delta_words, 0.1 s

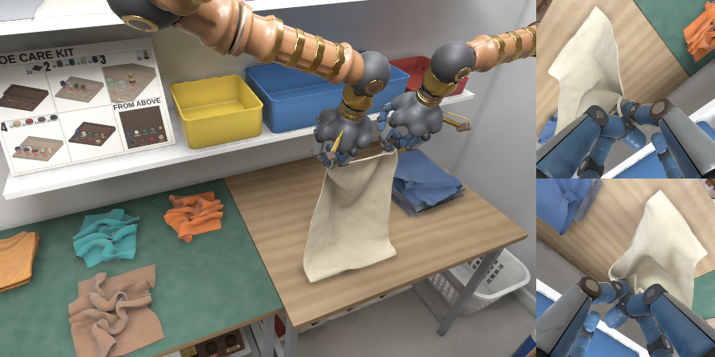R 352 531 790, -11 95 30, -94 0 -34, 2, tips 0 -7 176, -21 0 142, -1 14 177, -72 0 179. L 165 532 722, -11 95 29, -94 0 -34, 1, tips 0 7 176, -21 0 142, 0 -14 177, -72 0 179. Base. Camera 920, 0 64 77, 100 -1 0

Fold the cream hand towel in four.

R right 4 up 11 near 9 tipnear 2 tipright 1 close 2t500512492i500500501m500486493r500500500 L right 3 up 11 near 9 tipnear 1 tipright 1 close 1t500488492i500500500m500513493r500500500 B500500500
